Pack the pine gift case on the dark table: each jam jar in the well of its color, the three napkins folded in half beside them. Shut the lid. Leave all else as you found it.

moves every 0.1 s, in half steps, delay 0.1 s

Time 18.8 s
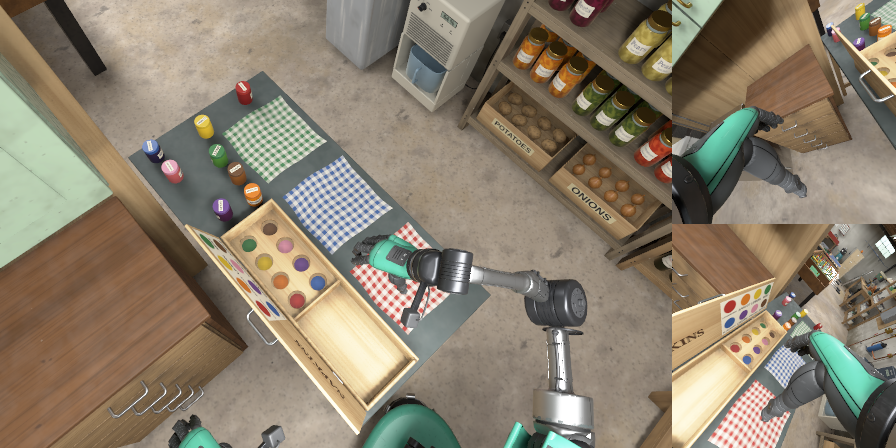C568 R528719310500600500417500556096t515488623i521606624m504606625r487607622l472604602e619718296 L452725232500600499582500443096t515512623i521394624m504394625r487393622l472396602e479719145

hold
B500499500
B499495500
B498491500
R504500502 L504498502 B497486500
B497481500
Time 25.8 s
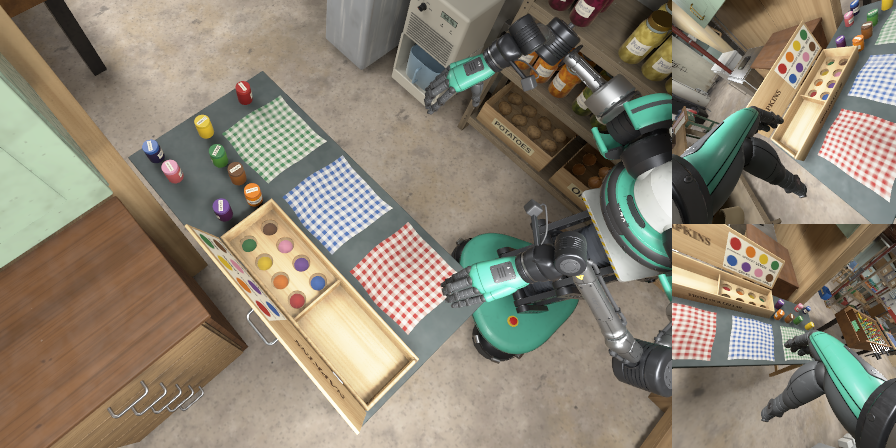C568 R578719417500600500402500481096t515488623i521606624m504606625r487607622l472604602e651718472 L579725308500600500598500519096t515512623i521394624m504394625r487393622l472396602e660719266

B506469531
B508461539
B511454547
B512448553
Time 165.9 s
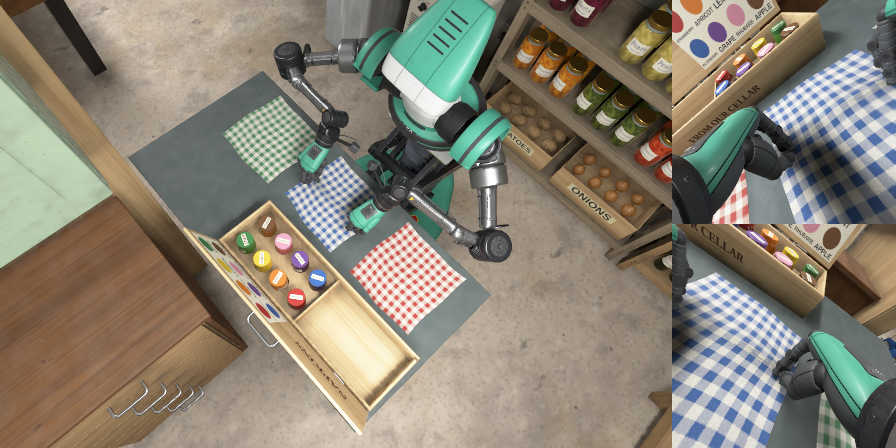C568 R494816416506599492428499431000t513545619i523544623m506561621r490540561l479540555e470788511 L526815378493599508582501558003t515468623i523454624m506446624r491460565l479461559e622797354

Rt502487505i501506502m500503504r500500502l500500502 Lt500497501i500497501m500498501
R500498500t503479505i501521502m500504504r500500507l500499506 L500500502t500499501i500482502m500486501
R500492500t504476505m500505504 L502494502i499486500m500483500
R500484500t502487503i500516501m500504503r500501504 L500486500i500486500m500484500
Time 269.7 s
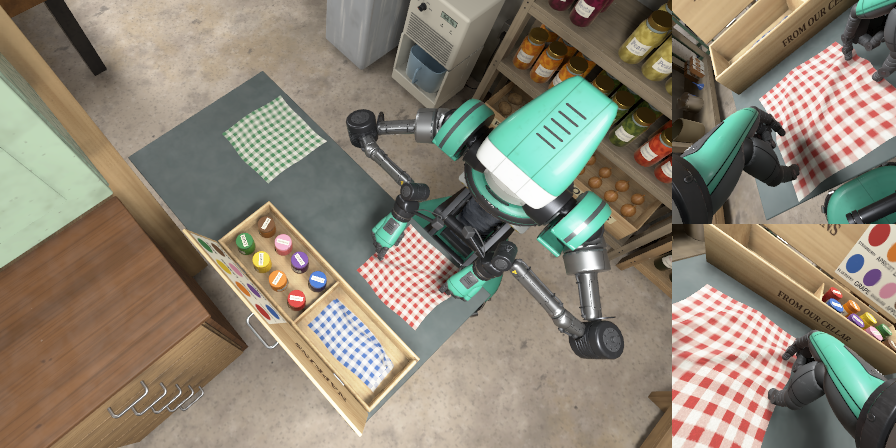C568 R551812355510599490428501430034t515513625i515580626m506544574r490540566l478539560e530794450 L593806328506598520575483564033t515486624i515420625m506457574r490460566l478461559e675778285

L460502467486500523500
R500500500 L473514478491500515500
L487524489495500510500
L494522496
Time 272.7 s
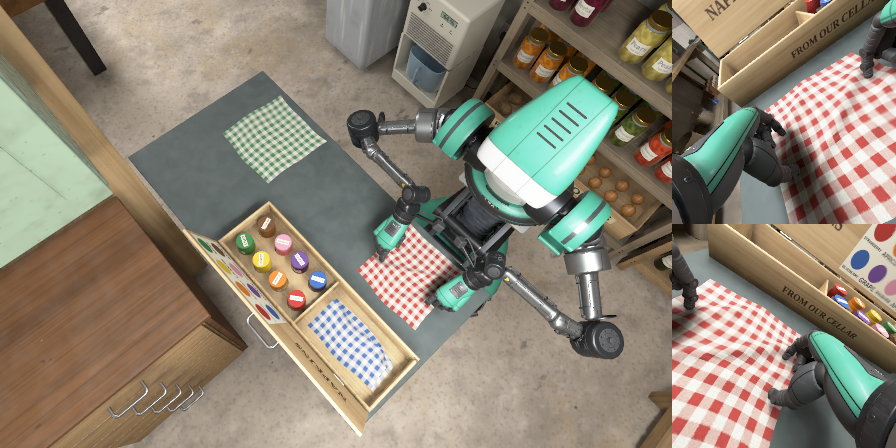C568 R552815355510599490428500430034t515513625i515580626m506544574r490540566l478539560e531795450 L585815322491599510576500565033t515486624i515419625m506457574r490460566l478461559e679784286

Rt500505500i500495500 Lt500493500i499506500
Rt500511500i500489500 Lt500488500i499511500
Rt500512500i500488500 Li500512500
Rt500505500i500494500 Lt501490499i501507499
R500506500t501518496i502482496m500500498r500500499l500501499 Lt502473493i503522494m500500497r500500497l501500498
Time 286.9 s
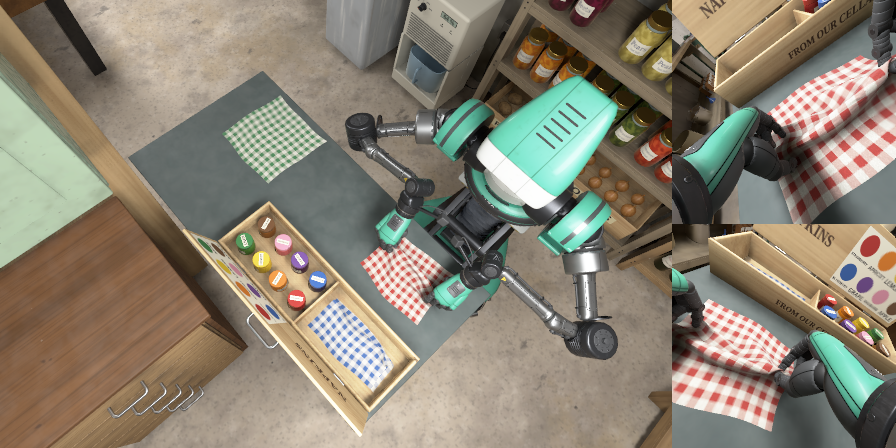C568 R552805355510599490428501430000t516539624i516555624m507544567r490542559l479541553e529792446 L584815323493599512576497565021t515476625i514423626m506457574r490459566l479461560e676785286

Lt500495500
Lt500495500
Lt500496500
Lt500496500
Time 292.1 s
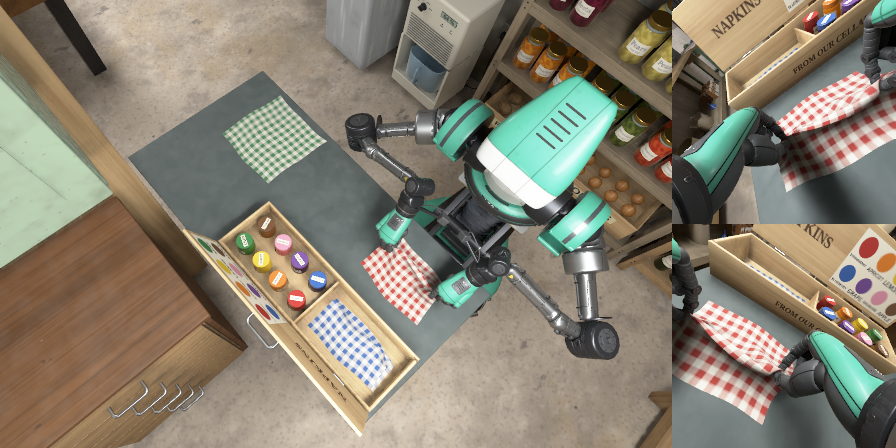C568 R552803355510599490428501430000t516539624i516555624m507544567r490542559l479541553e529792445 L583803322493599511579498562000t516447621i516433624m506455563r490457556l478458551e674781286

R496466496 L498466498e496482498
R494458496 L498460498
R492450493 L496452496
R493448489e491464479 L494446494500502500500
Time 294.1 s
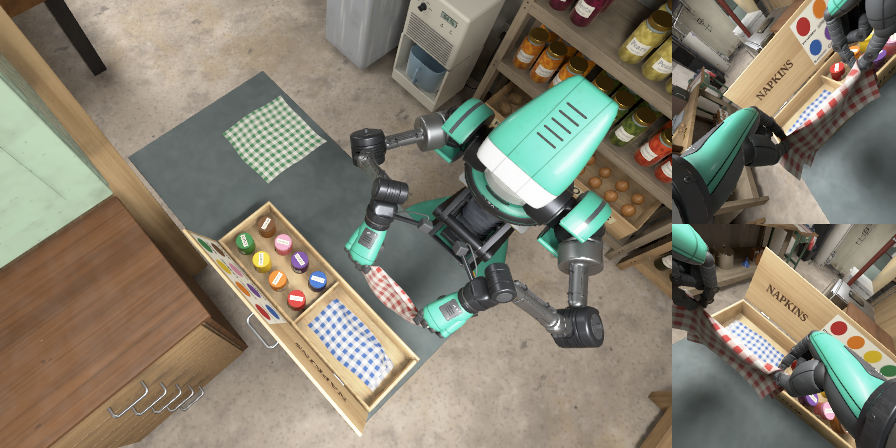C568 R529758327512599493443501418000t516539624i517554625m507544565r490542558l478541553e530765415 L562758296500600501588500548000t516447621i516433624m506455563r490457556l478458551e652758290

R468498466r500501499 L468498466498500502500
R472500470t500510497 L474500472
R477500476t500509497 L479498477
R483498483t500508498i501493498 L483498481
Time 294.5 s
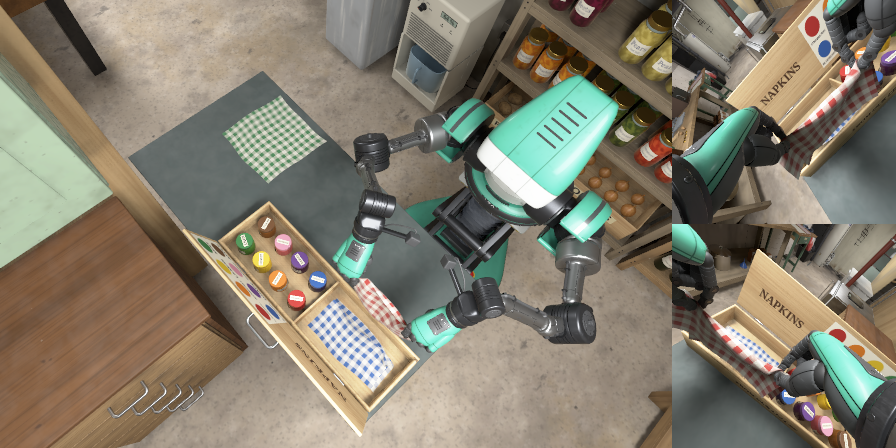C568 R521758318512599492443500418000t516539624i516554625m507545563r490543556l478542551e533763409 L555758287500600500588500547000t516447621i516433624m506455563r490457556l478458551e647757292

R491498489t500504499i501496499 L489498489
R494500494m500499502r500499501l500499501 L494500496
Rr500499502 L498500498
R500498500m499499503l501499502
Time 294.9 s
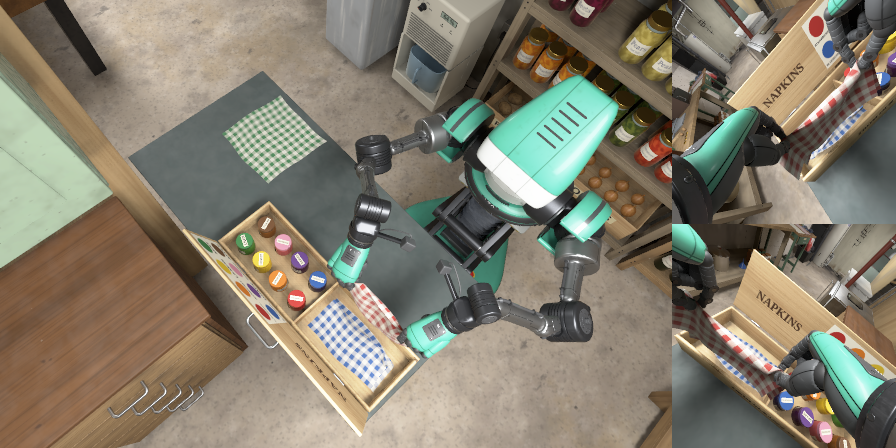C568 R519758316511599492443500418000t516539624i517554625m507545563r490543557l478542552e534762407 L552758285499600500588501548000t516447621i516433624m506455563r490457556l478458551e645757293

R500498500
Rr500500501
Rm500500501
hold
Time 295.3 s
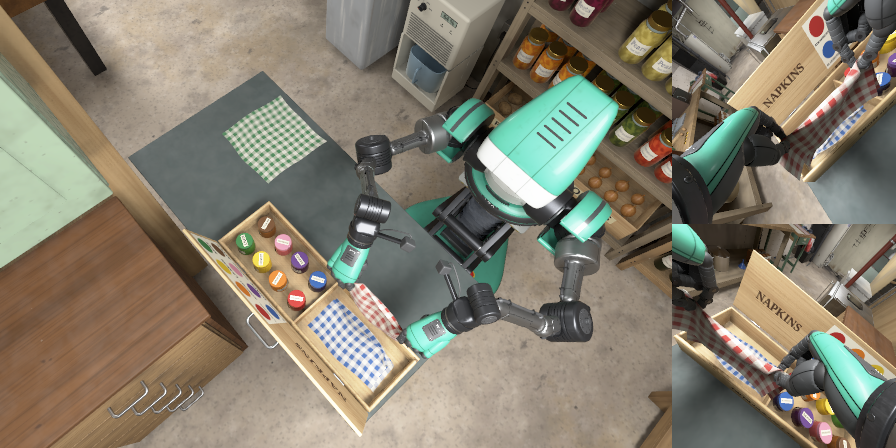C568 R518758316511599492443500418000t516539624i517554625m506544566r490542559l479541553e534761407 L552758285499600500588501548000t516447621i516433624m506455563r490457556l478458551e645757293

hold
R500504500 L500502500
R500508500498500502500 L498508498
R498516500 L496514496498500502500
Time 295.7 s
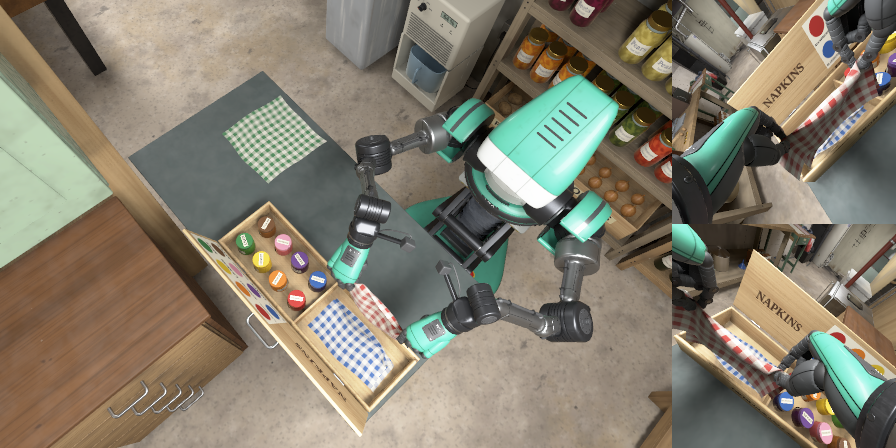C568 R518758316511599492443500418000t516539624i517554625m506544567r490542559l479541553e534762407 L552759285499600500588501548000t516447621i516433624m506455563r490457556l478458551e645757293

R498522500496500502500 L496520496498500504500
R496528500496500504500 L494524494498500506500
R496530498496500504500e491520519 L494528494496500506500
R496530498496500504500 L494526494496500506500e515514491
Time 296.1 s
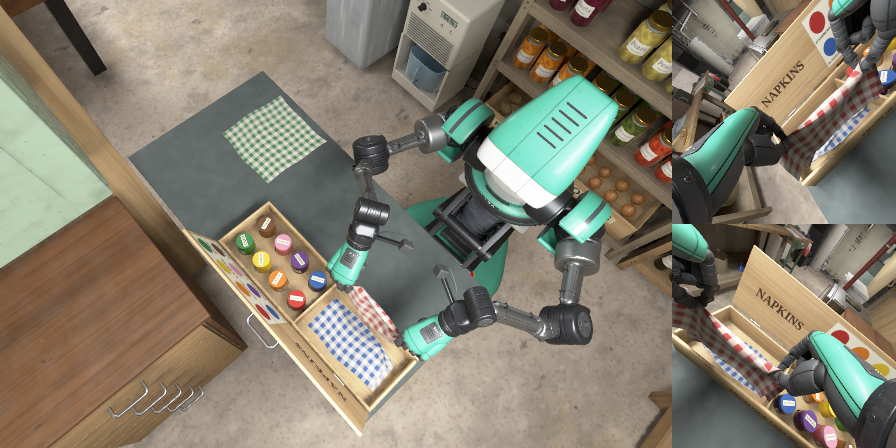C568 R518764315509599489443496418000t516539624i517554625m506544567r490542559l479541553e532766409 L551763283496600498588504548000t516447621i516433624m506455563r490457556l478458551e646760292

R498530498494500504500 L494528494498500506500e517512491
R498530498494498504500 L494526496498500506500e512516493
R496528498496500504500 L494526496498500504500
R498530498498500502500 L496528498498500504500
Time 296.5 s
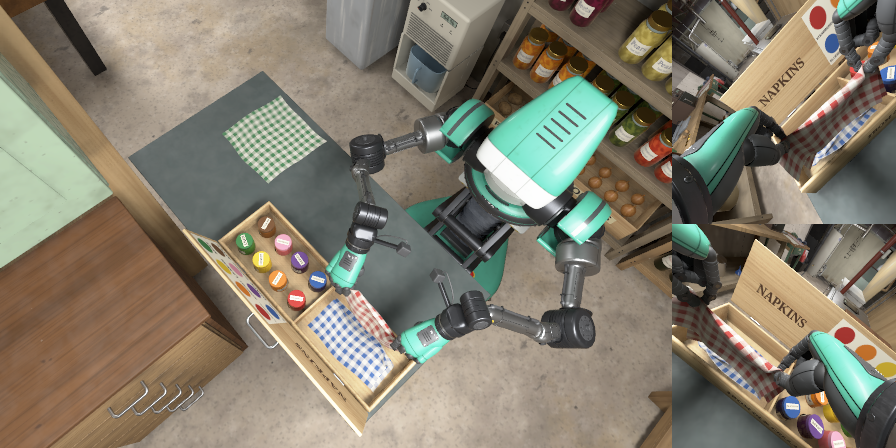C568 R517771314506599485444491418000t516539624i517554625m506544567r490542559l479541553e531771413 L550770282492600496588509547000t516447621i516433624m506455563r490457556l478458551e649763290

R500530500498500502500 L498530498
R500530502 L502530498
R500530502 L502528500
R500530500 L500528500
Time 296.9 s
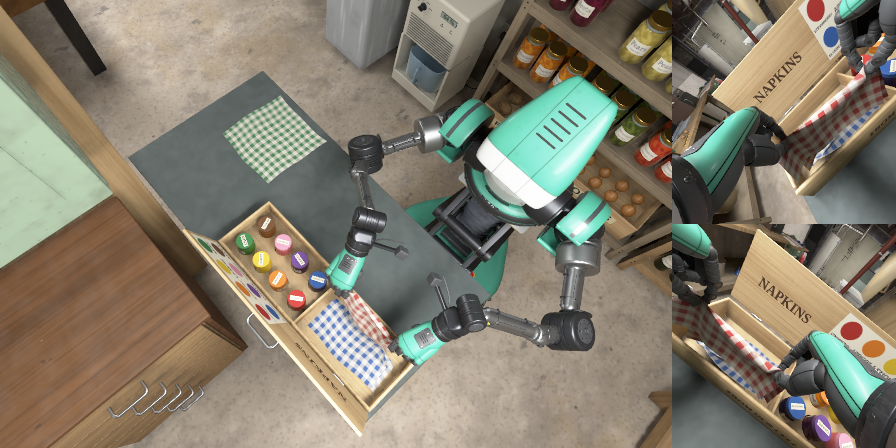C568 R517777314505599484444489418000t516539624i517554625m506544567r490542559l479541553e530775415 L549776281491599495587510548000t516447621i516433624m506455563r490457556l478458551e651767289

R498530498 L496528498
R494528494 L492526493
R491526491 L489524489
R489522489 L489520489
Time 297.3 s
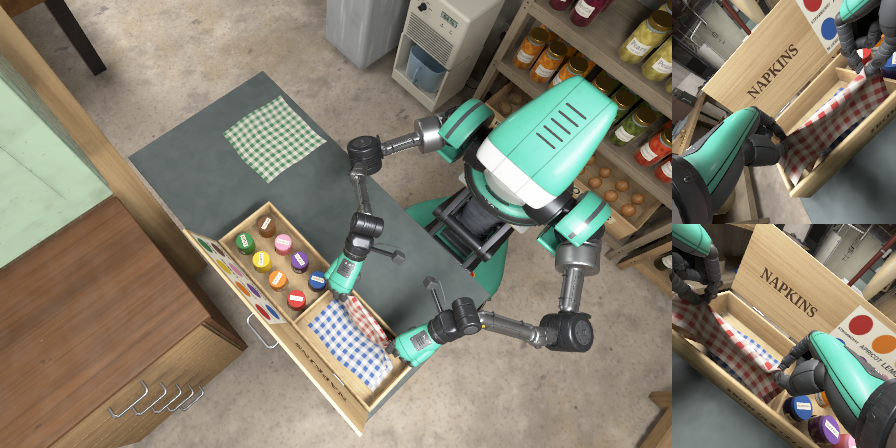C568 R516783314505599484444490418000t516539624i517554625m506544567r490542559l479541553e530778416 L548781281491599495587510547000t516447621i516433624m506455563r490457556l478458551e652770289

R489518489 L491516491
R490512493 L494512496
R496506496 L496508496
hold
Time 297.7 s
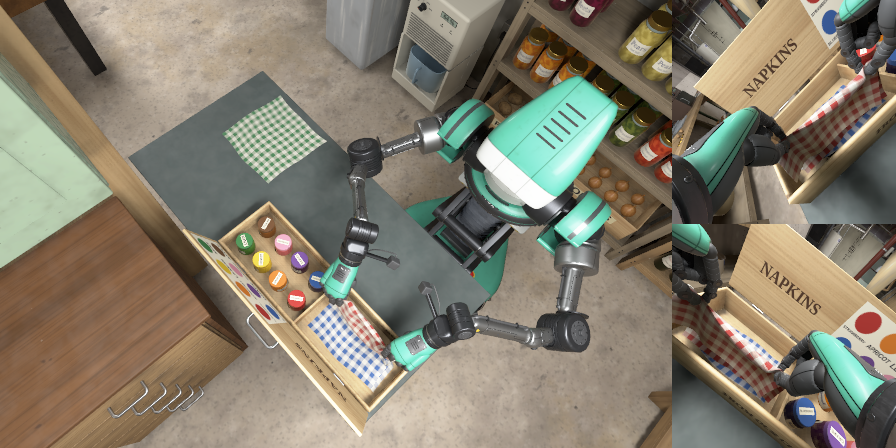C568 R514787311505599484444490418000t516539624i517554625m506544567r490542559l479541553e530780415 L546785279491599495587510547000t516447621i516433624m506455563r490457556l478458551e651772289

R500500500
hold
hold
hold
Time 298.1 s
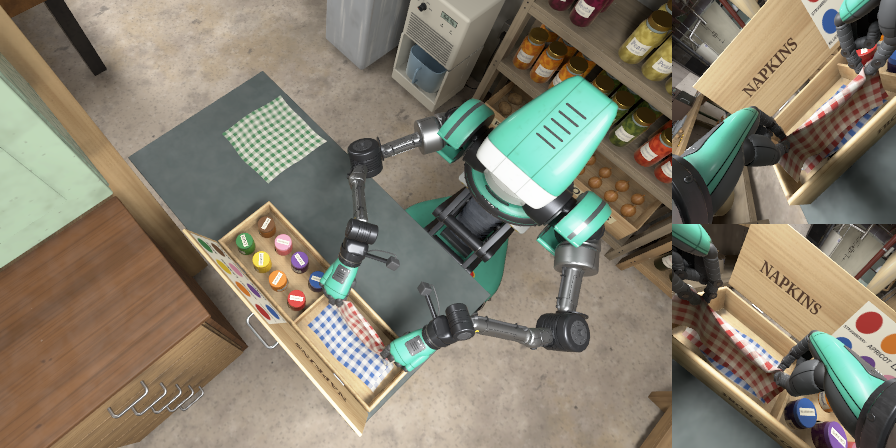C568 R514787311505599484444490418000t516539624i517554625m506544567r490542559l479541553e530780415 L546786279491599495587510547000t516447621i516433624m506455563r490457556l478458551e651772289

hold
hold
R500496502
hold
hold
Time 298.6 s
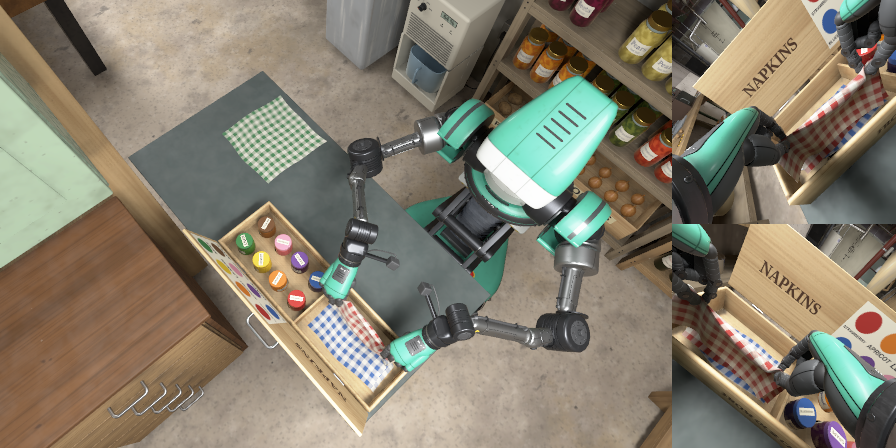C568 R513787311505599484444490418000t516539624i517554625m506544567r490542559l479541553e530780415 L546786279491599495587510547000t516447621i516433624m506455563r490457556l478458551e651772289

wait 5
R502500500
R504500502 L504502504
R508500507 L506502506
R507500509 L507504509
R507500509 L509504509
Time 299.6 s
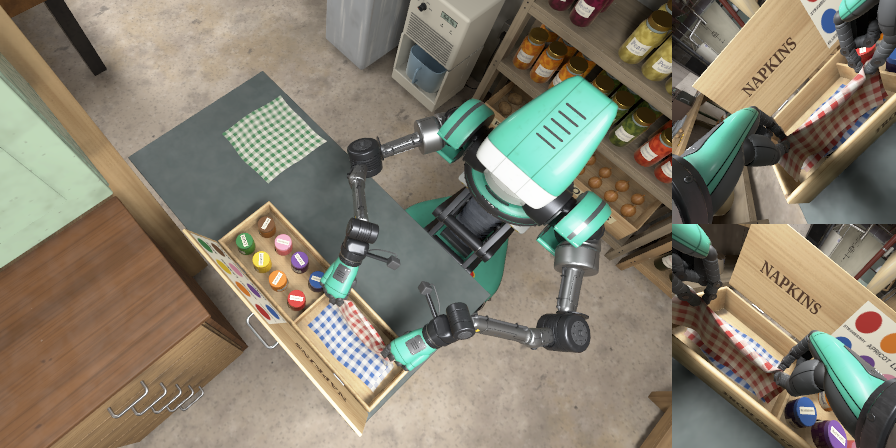C568 R514787312505599484444490418000t516539624i517554625m506544567r490542559l479541553e530780416 L547786279491599495587510547000t516447621i516433624m506455563r490457556l478458551e651772289

R508502507 L509504509
R510502507 L510502507
R506504504 L508504507
R500506500500500498500 L506506506
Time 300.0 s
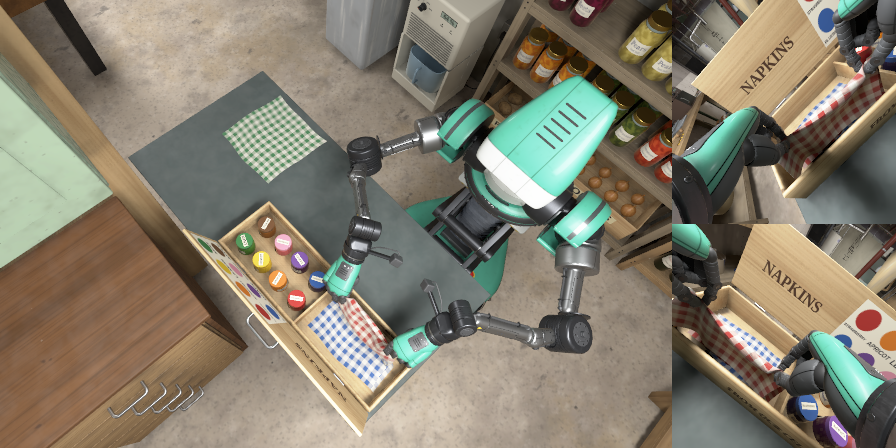C568 R516788313505599484444489418000t516539624i517554625m506544567r490542559l479541553e530781417 L548787281491599495587510547000t516447621i516433624m506455563r490457556l478458551e653773289

R496508496 L506508506
R494508496 L506510504
R496508496 L506508504
R496510496 L506508504
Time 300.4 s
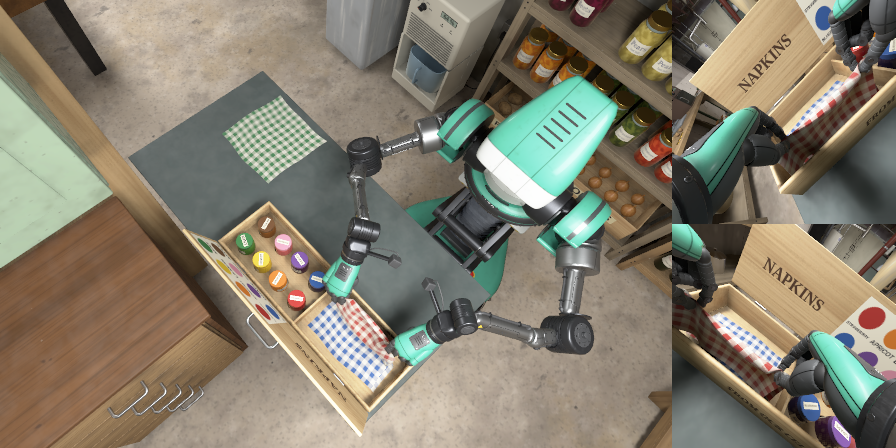C568 R515789313506599484444490418000t516539624i517554625m506544567r490542559l479541553e530782417 L549789282491599495587510547000t516447621i516433624m506455563r490457556l478458551e654774288

R496508496 L502508502
R494508496 L498508500
R494506496 L496508498
R494508496 L496510498e502496500
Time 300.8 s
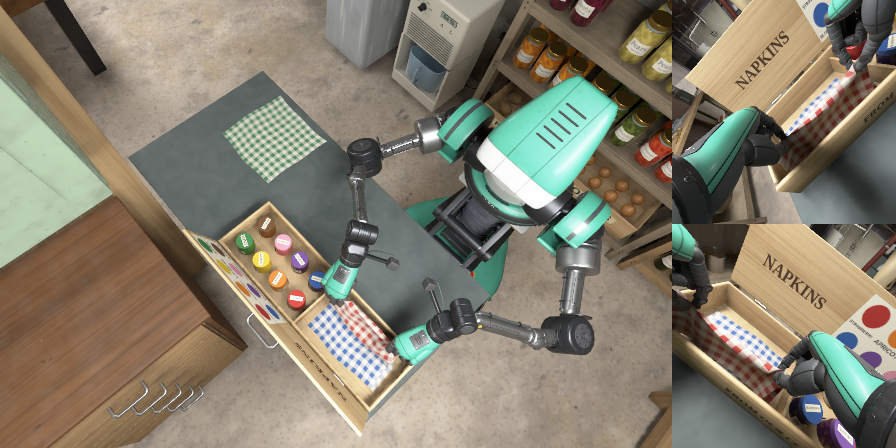C568 R514791312506599484444490418000t516539624i517554625m506544567r490542559l479541553e530782417 L550790282491599495587510547000t516447621i516433624m506455563r490457556l478458551e655775288

R496506496 L496510496
R496506496 L498508496
R494508496 L496510498
R494508496 L494510496
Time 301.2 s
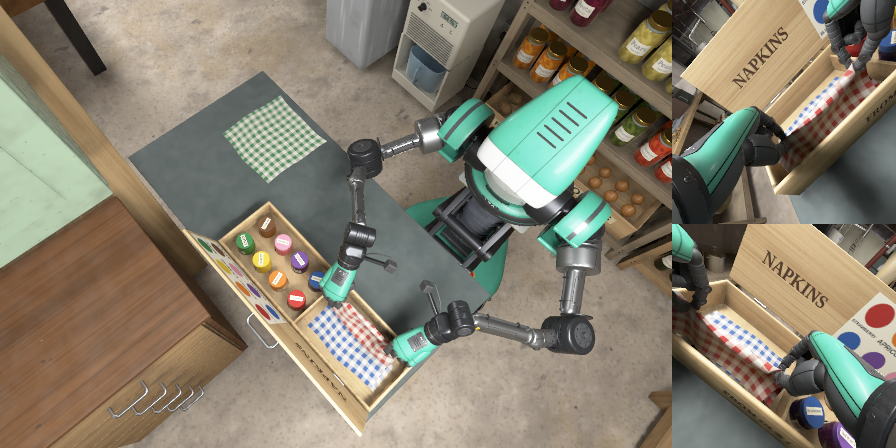C568 R513793311506599484444490418000t516539624i517554625m506544567r490542559l479541553e531783416 L549793282491599495587510547000t516447621i516433624m506455563r490457556l478458551e655775288

R494508496 L494510496
R494506494 L496508496
R494506494 L496508496
R496506496 L496508496
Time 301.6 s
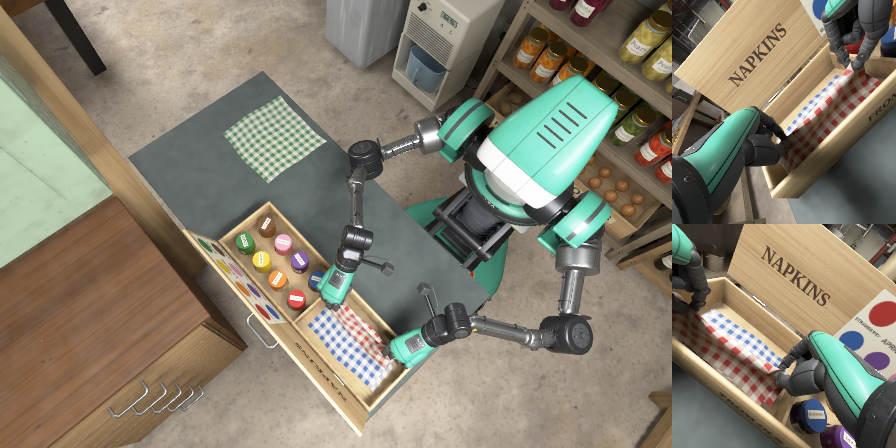C568 R512795310506599484444490418000t516539624i517554625m506544567r490542559l479541553e531783415 L548795281491599495587510547000t516447621i516433624m506455563r490457556l478458551e655776288

R494508496 L496508496
R494506496 L494506496
R494506496 L494506494
R494506496 L494506494
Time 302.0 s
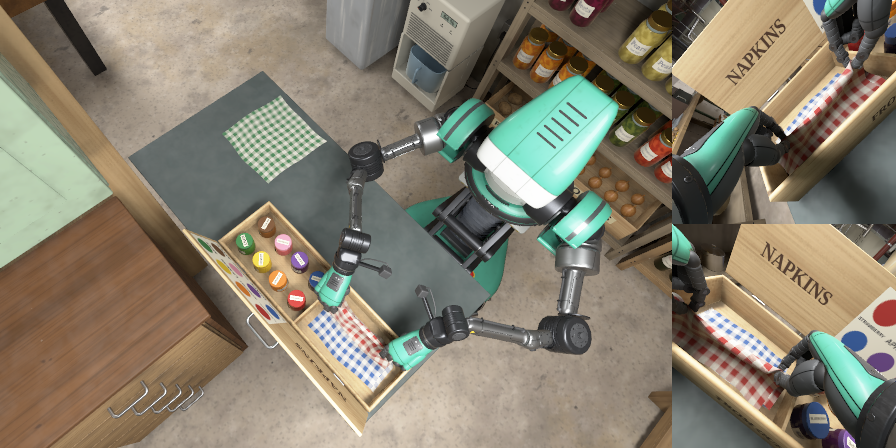C568 R511797308506599484444490418000t516539624i517554625m506544567r490542559l479541553e531784414 L547797280491599495587510547000t516447621i516433624m506455563r490457556l478458551e654777289

R494508496 L494508496
R494508496 L494508496
R494506496 L494508496
R494506494 L494506496
